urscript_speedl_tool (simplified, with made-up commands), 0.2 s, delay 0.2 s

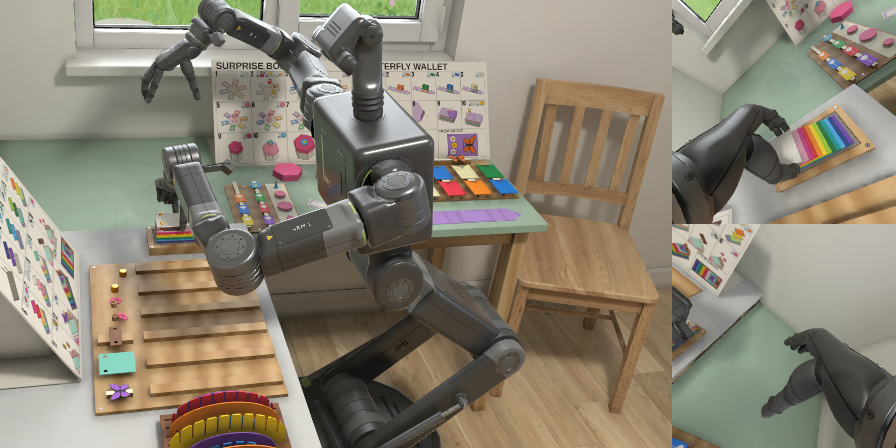R -309 806 1929, 0 100 0, -94 0 -33, 96, tips 15 -12 123, 21 106 124, 4 106 125, -13 107 122, -28 104 102. L -251 998 1695, -1 100 1, 27 1 -96, 52, tips 14 -11 124, 24 -78 126, 7 -79 125, -10 -43 56, -22 -42 51. Base. Camera 1060, 5 50 86, 99 -10 0

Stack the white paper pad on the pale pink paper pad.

right: speedl(in_tool([0.000, 0.000, 0.000, 0.00, 0.00, 0.00]), a=5)
right: rq_move(0)
right: set_thumb([0.000, 0.000, 0.000])
right: set_index([0.000, 0.000, 0.000])
right: set_middle([0.000, 0.000, 0.000])
right: set_ring([0.000, 0.000, 0.000])
right: set_little([0.000, 0.000, 0.000])
left: speedl(in_tool([-0.004, -0.001, 0.003, 0.00, 0.00, 0.00]), a=5)
left: rq_move(157)
left: set_thumb([0.000, 0.000, 0.000])
left: set_index([0.000, 0.000, 0.000])
left: set_middle([0.000, 0.000, 0.000])
left: set_ring([0.000, 0.000, 0.000])
left: set_little([0.000, 0.000, 0.000])
set_base([0.000, 0.000, 0.00])
